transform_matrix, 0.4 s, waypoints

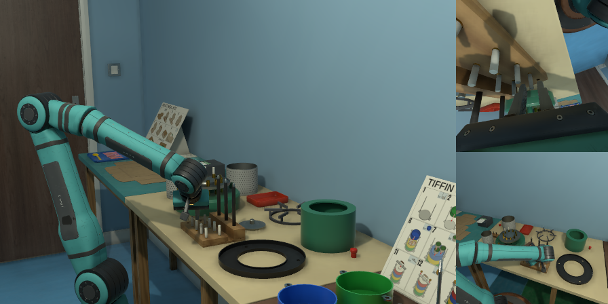R 295 -193 59, 42 49 -76, -76 65 0, 22. Camera -799 -1504 614, 68 71 -20, 72 -70 -2
matrix: -0.498 -0.756 0.423 0.295 -0.578 0.654 0.488 -0.193 -0.646 -0.001 -0.763 0.059; gripper: 0.022

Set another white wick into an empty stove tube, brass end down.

matrix: -0.499 -0.756 0.424 0.295 -0.579 0.655 0.486 -0.193 -0.645 -0.003 -0.764 0.052
